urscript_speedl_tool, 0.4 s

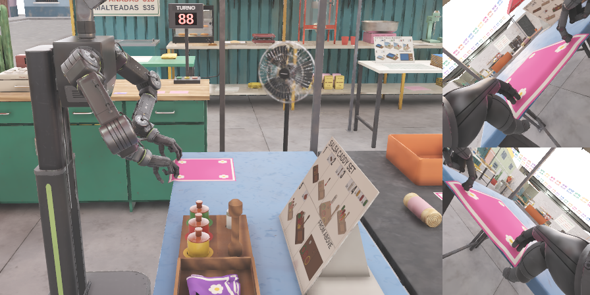R -199 664 1695, 31 94 10, 90 -33 29, 40, tips 12 13 104, 20 66 105, 5 66 106, -8 33 56, -17 33 50. L -205 664 1912, 32 94 -8, -92 33 22, 40, tips 13 -13 105, 20 -66 105, 5 -65 106, -8 -34 55, -18 -32 50. Base. Camera 670, 0 31 95, 100 0 0

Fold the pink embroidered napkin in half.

speedl(in_tool([0.000, 0.005, 0.015, -0.69, 0.01, 0.01]), a=5) # right
rq_move(151) # right
set_thumb([0.001, 0.015, -0.001]) # right
set_index([0.001, -0.010, -0.001]) # right
set_middle([0.000, -0.008, -0.001]) # right
set_ring([0.000, 0.000, 0.000]) # right
set_little([0.000, 0.000, -0.003]) # right
speedl(in_tool([0.000, -0.006, 0.015, 0.69, 0.00, 0.00]), a=5) # left
rq_move(159) # left
set_thumb([0.000, -0.018, -0.001]) # left
set_index([-0.001, 0.010, -0.001]) # left
set_middle([0.000, 0.009, -0.001]) # left
set_ring([0.000, 0.000, 0.000]) # left
set_little([0.000, 0.000, 0.000]) # left
set_base([0.000, 0.000, 0.000])
